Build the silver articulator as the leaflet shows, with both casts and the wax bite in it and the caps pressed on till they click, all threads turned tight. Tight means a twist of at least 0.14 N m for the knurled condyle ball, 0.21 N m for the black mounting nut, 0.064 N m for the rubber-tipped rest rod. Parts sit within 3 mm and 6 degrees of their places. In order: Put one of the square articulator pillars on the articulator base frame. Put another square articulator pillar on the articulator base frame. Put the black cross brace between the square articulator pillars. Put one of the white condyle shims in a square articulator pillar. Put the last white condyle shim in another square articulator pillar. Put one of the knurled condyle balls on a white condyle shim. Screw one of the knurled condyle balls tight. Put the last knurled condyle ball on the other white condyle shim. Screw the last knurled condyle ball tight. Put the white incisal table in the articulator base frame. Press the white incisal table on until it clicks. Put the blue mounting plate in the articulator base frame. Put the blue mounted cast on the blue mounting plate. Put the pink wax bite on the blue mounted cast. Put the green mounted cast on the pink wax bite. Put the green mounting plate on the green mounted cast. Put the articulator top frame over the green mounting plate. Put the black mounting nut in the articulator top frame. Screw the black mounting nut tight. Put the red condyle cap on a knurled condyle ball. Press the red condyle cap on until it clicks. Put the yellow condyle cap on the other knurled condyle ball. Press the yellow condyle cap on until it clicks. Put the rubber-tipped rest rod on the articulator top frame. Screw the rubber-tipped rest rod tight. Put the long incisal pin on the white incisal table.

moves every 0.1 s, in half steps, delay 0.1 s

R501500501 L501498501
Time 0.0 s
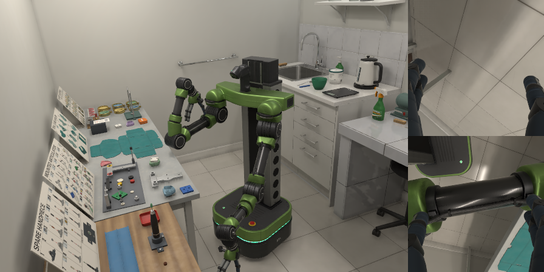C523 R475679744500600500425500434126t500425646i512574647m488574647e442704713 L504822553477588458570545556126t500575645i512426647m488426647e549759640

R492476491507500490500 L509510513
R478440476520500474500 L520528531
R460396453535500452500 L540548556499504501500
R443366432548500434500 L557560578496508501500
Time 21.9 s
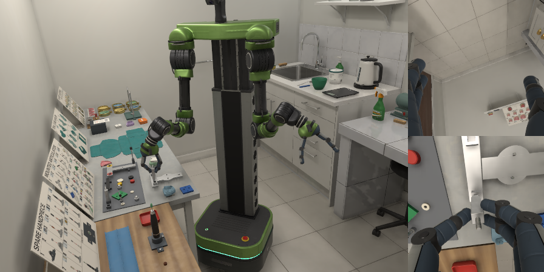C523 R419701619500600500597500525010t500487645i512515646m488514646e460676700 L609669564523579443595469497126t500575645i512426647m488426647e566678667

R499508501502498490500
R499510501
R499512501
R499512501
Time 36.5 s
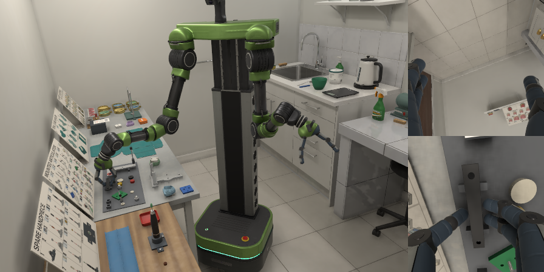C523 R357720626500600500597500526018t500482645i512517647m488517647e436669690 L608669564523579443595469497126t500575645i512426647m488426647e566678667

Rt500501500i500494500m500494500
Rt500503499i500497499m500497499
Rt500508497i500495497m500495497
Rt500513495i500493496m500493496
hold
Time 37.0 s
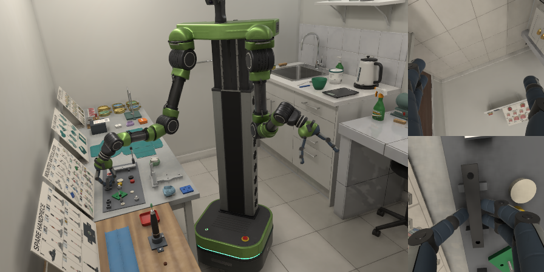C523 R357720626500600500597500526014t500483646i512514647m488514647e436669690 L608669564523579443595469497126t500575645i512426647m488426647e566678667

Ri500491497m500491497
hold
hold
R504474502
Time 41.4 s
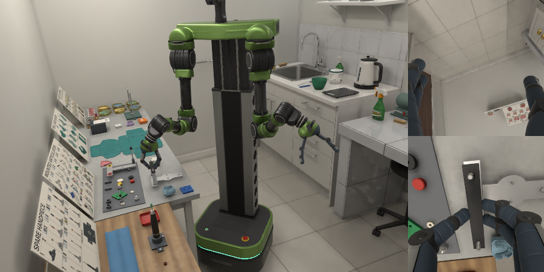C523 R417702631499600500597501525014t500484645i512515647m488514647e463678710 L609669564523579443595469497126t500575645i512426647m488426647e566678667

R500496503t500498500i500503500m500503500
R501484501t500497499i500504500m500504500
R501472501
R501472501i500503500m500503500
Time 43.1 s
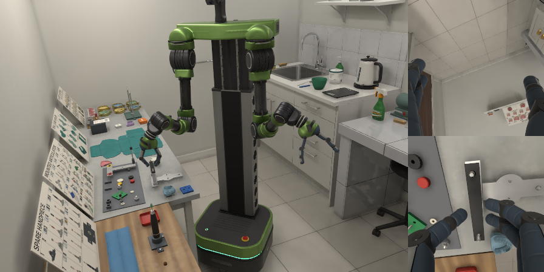C523 R416697630499600500597501525022t500480646i512519647m488519647e461677706 L609669564523579443595469497126t500575645i512426647m488426647e566678667

R445470420499504499500t500503499i500497499m500497499
R432480399t500500501i500499500m500499500
R426492386500504500500t500503499i500497499m500497499
R422506382t500499500i500501500m500501500
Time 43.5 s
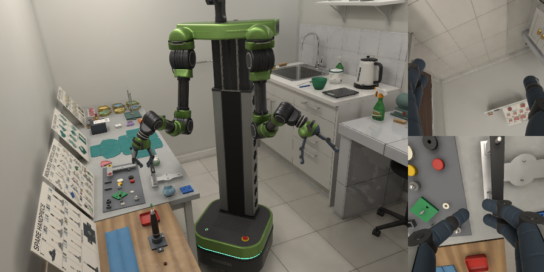C523 R407693615500600500597500523017t500482645i512516646m488516646e453673689 L608669564523579443595469497126t500575645i512426647m488426647e566678667

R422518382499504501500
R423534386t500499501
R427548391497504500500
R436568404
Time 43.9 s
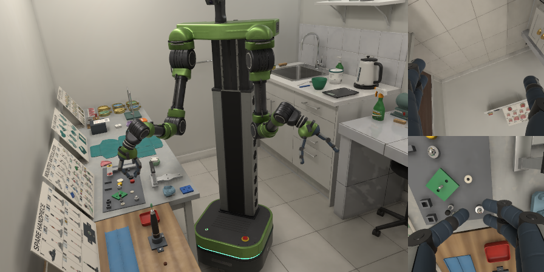C523 R394697595500600501598500521018t500482645i512517646m488517646e445663672 L608669564523579443595469497126t500575645i512426647m488426647e566678667

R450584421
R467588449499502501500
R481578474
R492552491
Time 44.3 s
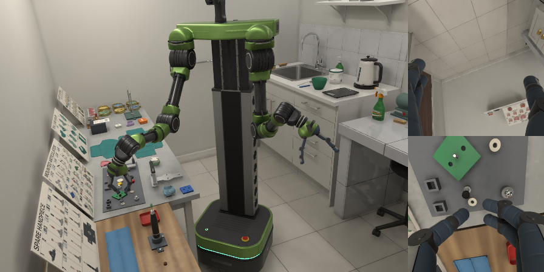C523 R386710582500600501598499520018t500482646i512517646m488517646e439656663 L608669564523579443595469497126t500575645i512426647m488426647e566678667

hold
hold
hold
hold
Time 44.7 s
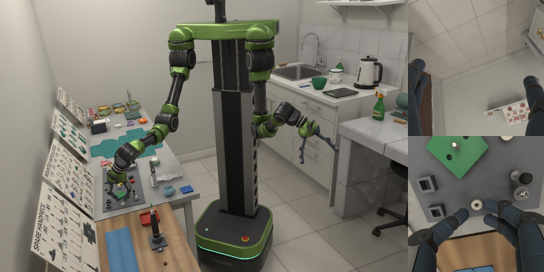C523 R385715581500600500598500520018t500482646i512517646m488517646e439656663 L609669564523579443595469497126t500575645i512426647m488426647e566678667

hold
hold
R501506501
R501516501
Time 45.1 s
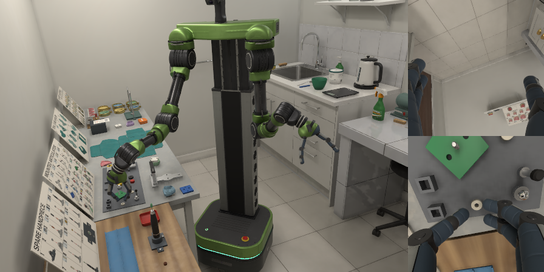C523 R385715581500600500598500520018t500482646i512517646m488517646e439656663 L608669564523579443595469497126t500575645i512426647m488426647e566678667

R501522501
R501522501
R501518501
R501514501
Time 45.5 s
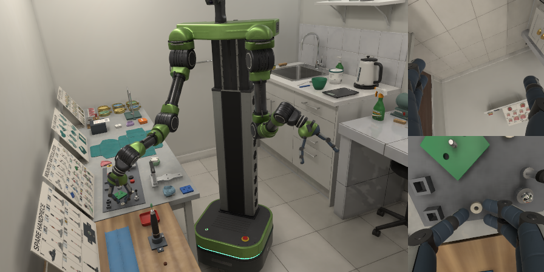C523 R385719581500600500598500520018t500482646i512517646m488517646e439655663 L608669564523579443595469497126t500575645i512426647m488426647e566678667

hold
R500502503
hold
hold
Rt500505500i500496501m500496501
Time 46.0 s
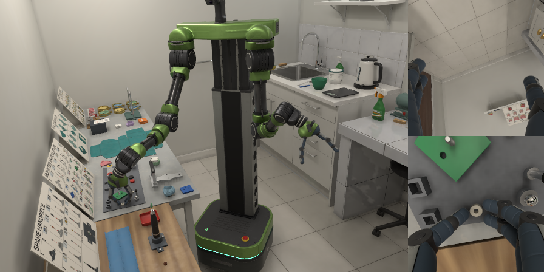C523 R385721581500600500598500520018t500482646i512517646m488517646e439655663 L609669564523579443595469497126t500575645i512426647m488426647e566678667

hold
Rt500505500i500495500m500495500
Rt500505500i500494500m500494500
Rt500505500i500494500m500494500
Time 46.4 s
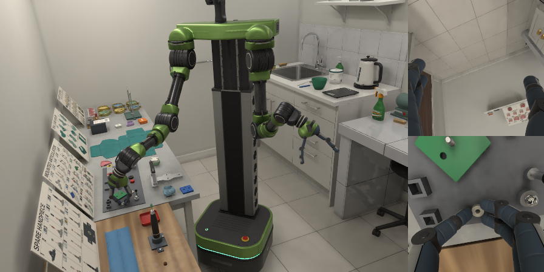C523 R385721581500600500598500520008t500488646i512512647m488512647e439655663 L609669564523579443595469497126t500575645i512426647m488426647e566678667

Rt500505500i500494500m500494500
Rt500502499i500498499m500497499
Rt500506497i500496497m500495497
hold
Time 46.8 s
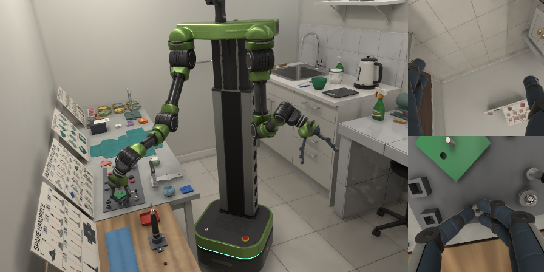C523 R385720581500600500598500520002t500490645i512509647m488509647e439655663 L609669564523579443595469497126t500575645i512426647m488426647e566678667

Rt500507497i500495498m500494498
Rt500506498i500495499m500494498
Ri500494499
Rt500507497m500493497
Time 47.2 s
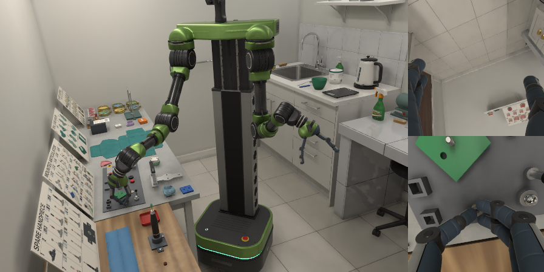C523 R385720581500600500598500520000t500493644i512508647m488509647e439655663 L609669564523579443595469497126t500575645i512426647m488426647e566678667

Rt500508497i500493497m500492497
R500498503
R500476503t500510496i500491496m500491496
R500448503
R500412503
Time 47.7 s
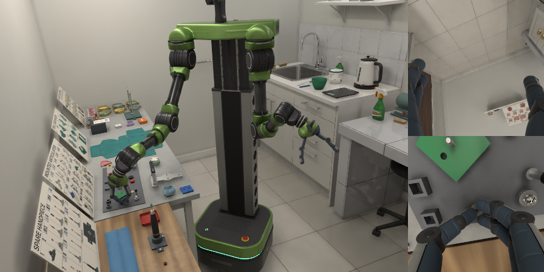C523 R385719581500600500598500520000t500493645i512508647m488508647e439656663 L608669564523579443595469497126t500575645i512426647m488426647e566678667

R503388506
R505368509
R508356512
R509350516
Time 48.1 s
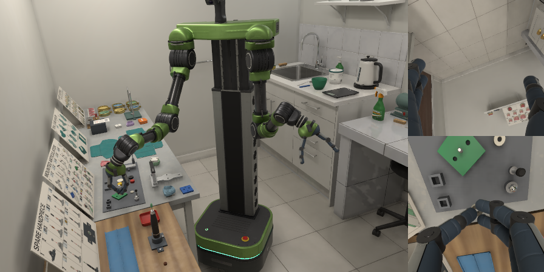C523 R385700582499600500598501520000t500493645i512508647m488508647e440656663 L609669564523579443595469497126t500575645i512426647m488426647e566678667

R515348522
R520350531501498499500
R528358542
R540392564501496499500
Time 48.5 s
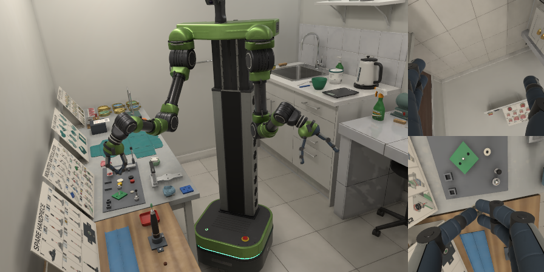C523 R388674586500600499598501520000t500493645i512508647m488508647e439654661 L608669564523579443595469497126t500575645i512426647m488426647e566678667

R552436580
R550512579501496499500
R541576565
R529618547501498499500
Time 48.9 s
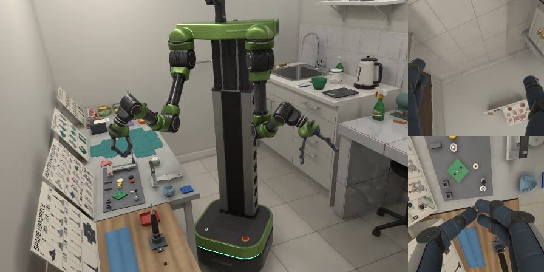C523 R396666597500600499598500522000t500493645i512508647m488508647e443661668 L609669564523579443595469497126t500575645i512426647m488426647e566678667

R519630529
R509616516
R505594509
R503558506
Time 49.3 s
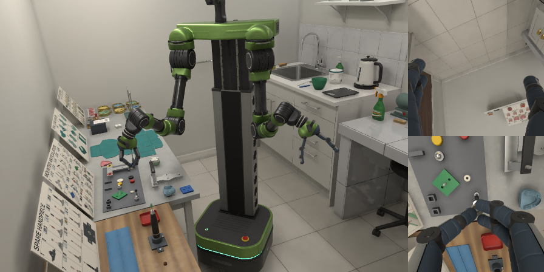C523 R399687602500600500597500523000t500493645i512508647m488508647e448668678 L608669564523579443595469497126t500575645i512426647m488426647e566678667

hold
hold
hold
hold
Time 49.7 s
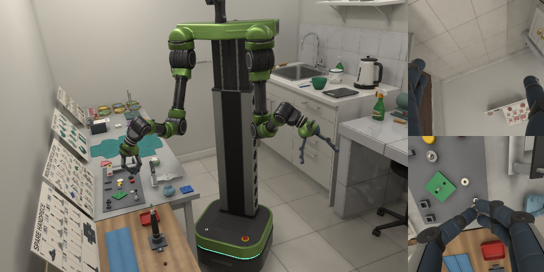C523 R399692602500600500597500523000t500493645i512508647m488508647e449668680 L609669564523579443595469497126t500575645i512426647m488426647e566678667

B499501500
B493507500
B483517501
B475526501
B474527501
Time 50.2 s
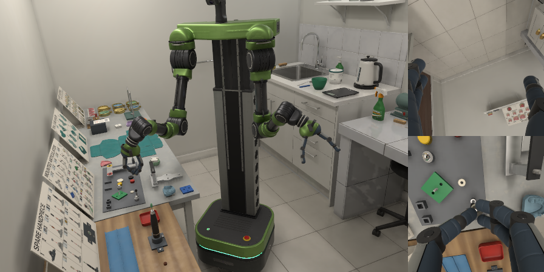C523 R404693604501600500597499523000t500493645i512508647m488508647e457668683 L613668566524579443595469497126t500575645i512426647m488426647e574678670

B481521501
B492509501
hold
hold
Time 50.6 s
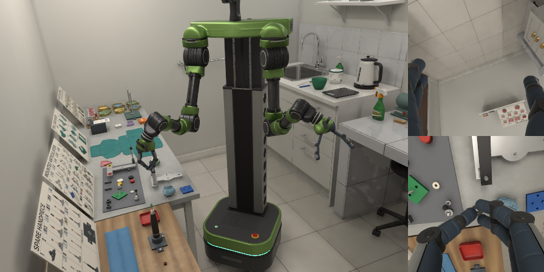C523 R417691608499600500597501523000t500493645i512508647m488508647e464668685 L627669570523579443595470497126t500575645i512426647m488426647e582678672

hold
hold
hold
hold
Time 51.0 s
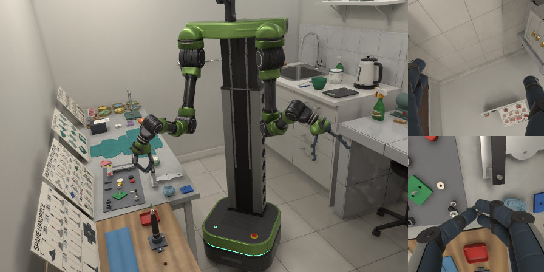C523 R414693607500600500597500523000t500493645i512508647m488508647e464668685 L624669569524579443595469497126t500575645i512426647m488426647e581678672

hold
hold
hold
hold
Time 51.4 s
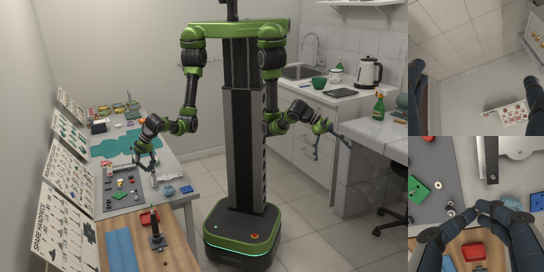C523 R415693607500600500597500523000t500493645i512508647m488508647e464668685 L624669569524579443595469497126t500575645i512426647m488426647e581678672

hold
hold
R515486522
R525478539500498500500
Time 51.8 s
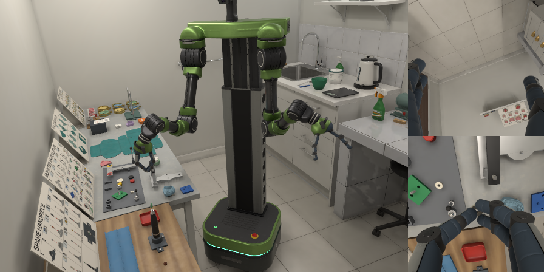C523 R415692607500600500597500523000t500493645i512508647m488508647e464669685 L625669569524579443595469497126t500575645i512426647m488426647e581678672

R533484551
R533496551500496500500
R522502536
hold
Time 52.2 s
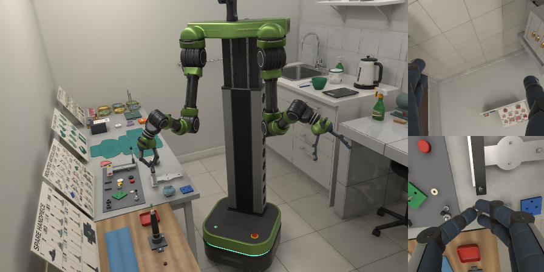C523 R420690615500600500597500525000t500493645i512508647m488508647e468672692 L624669569524579443595469497126t500575645i512426647m488426647e581678672

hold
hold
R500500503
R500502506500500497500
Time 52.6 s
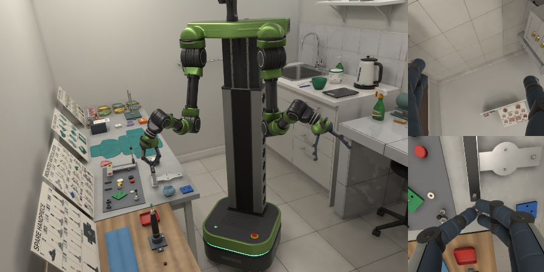C523 R421690616500600500597500525000t500493645i512508647m488508647e468672692 L624669569524579443595469497126t500575645i512426647m488426647e581678672

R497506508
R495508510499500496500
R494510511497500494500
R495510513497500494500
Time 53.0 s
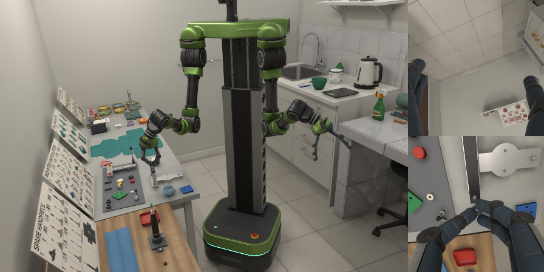C523 R420692617502600500597498525000t500493645i512508647m488508647e468672693 L624669569524579443595469497126t500575645i512426647m488426647e581678672

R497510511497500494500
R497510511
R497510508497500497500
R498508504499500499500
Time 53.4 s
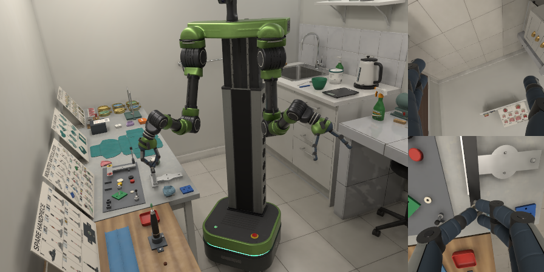C523 R419693618505600498597496525000t500493645i512508647m488508647e468673695 L624669569524579443595469497126t500575645i512426647m488426647e581678672

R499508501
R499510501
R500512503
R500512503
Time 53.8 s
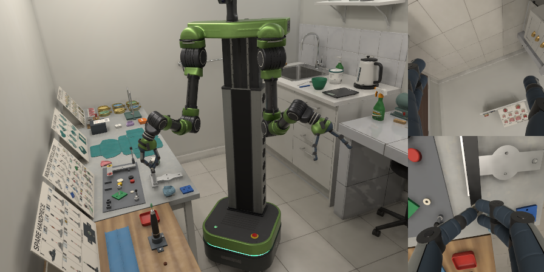C523 R419695618506600498597495525000t500493645i512508647m488508647e468673695 L624669569524579443595469497126t500575645i512426647m488426647e581678672

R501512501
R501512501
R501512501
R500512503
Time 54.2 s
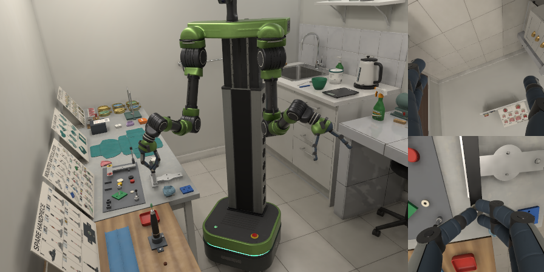C523 R419698618505600498597495525000t500493645i512508647m488508647e468673696 L624669569524579443595469497126t500575645i512426647m488426647e581678672

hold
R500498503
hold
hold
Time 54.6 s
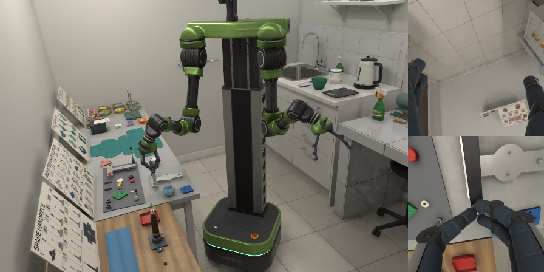C523 R419698618505600498597495525000t500493645i512508647m488508647e468673696 L625669569524579443595469497126t500575645i512426647m488426647e581678672

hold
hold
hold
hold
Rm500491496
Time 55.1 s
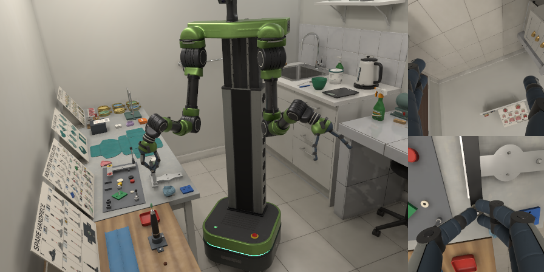C523 R419698618505600498597495525000t500493645i512508647m488508647e468673696 L624669569524579443595469497126t500575645i512426647m488426647e581678672

Rt500508496i500493497m500493497
R500498503t500500498i500500498m500500498
R500496503t500492500i500507500m500507500
R500494503t500489501i500509500m500509500
R497484503500502500500i500509501
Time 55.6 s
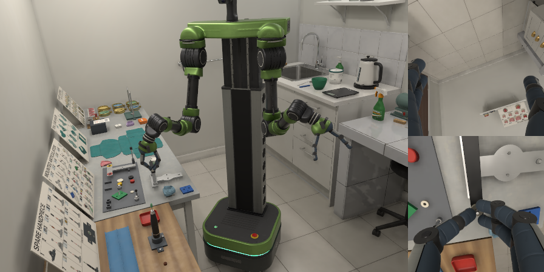C523 R419698619505600498597495525008t500487645i512512646m488513646e468673696 L624669569524579443595469497126t500575645i512426647m488426647e581678672

R487476504501506501500
R466472504501514504500i500502500
R446474506503520506500
R440482509504522507500
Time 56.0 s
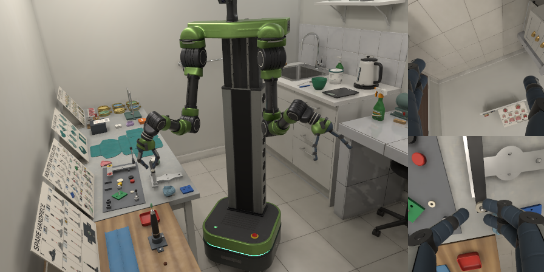C523 R414694619504600498598497519018t500482646i512517646m488517646e466672693 L624669569524579443595469497126t500575645i512426647m488426647e581678672

R446490509504520507500
R466494507503514506500
hold
hold
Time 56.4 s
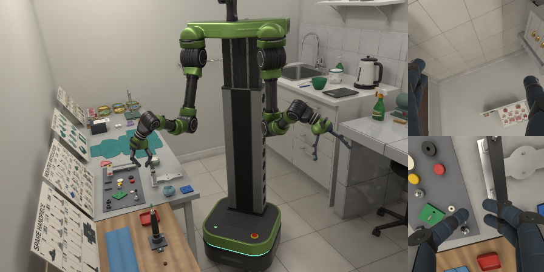C523 R407693620501600500600499509018t500482646i512517646m488517646e463671691 L624669569524579443595469497126t500575645i512426647m488426647e581678672

hold
R500498500
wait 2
B500502500
hold
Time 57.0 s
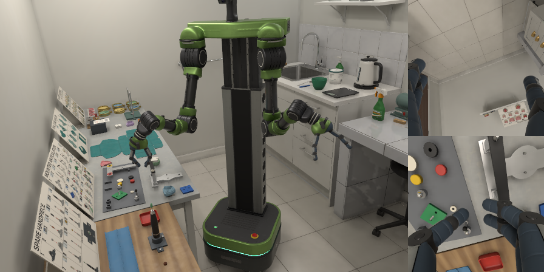C523 R407692620500600500600500509018t500482646i512517646m488517646e463671691 L624669569524579443595469497126t500575645i512426647m488426647e582678672

hold
hold
hold
R479500486500502500500
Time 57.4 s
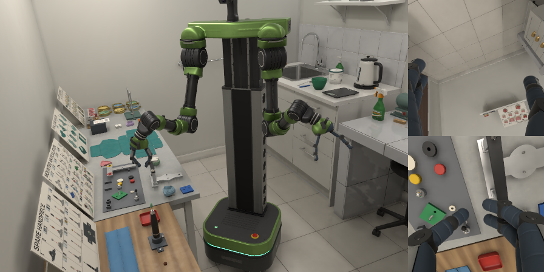C523 R408692620500600500600500509018t500482646i512517646m488517646e464671691 L625669569524579443595469497126t500575645i512426647m488426647e582678672

R459504470500504500500
R436520450500506500500
R425542442500508500500
R430574447499508501500
